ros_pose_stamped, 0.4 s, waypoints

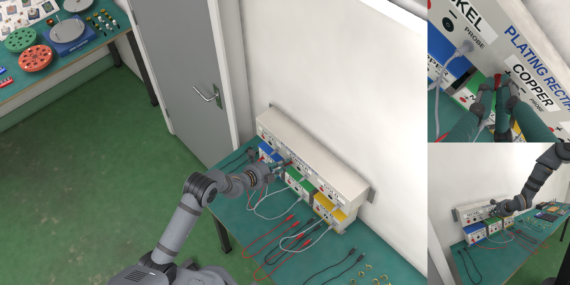R 323 -566 1011, 3 -89 -46, 1 -46 89, 14. Base. Camera -430 100 2564, 53 -27 -80, -60 -79 -14
pose: {position: {x: 0.3226, y: -0.5658, z: 1.0113}, orientation: {x: 0.855, y: 0.013, z: 0.009, w: 0.519}}
gripper: {position: 0.0139}
base: {forward: 0.0000, left: 0.0000, turn_left: 0.000}

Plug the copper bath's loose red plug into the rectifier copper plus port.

pose: {position: {x: 0.3224, y: -0.5644, z: 1.0095}, orientation: {x: 0.858, y: 0.013, z: 0.008, w: 0.514}}
gripper: {position: 0.0250}
base: {forward: 0.0000, left: -0.0001, turn_left: -0.001}
